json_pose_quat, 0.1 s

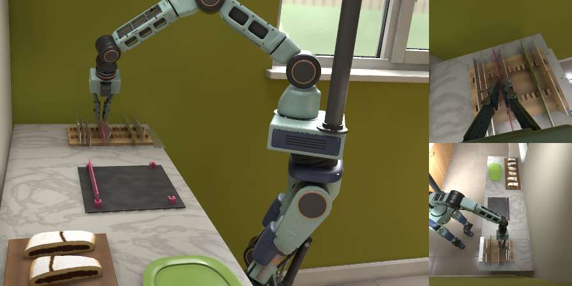R 695 6 85, 25 -42 -87, -87 -50 -1, 11. Camera -32 1671 567, 18 -94 -30, -97 -21 8
{"arm": {"position": [0.695, 0.006, 0.085], "rotation": [0.123, 0.836, -0.487, 0.220], "gripper": 0.011}}

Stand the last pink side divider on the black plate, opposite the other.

{"arm": {"position": [0.696, 0.007, 0.083]}}
